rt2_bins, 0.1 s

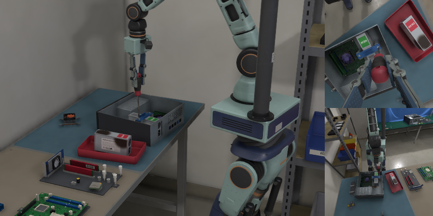R 477 112 266, 1 1 -100, 6 100 1, 29. Base. Camera -775 1574 945, 56 -73 -38, -79 -61 0

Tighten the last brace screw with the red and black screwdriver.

0 128 129 128 128 128 172 219 128 128 128
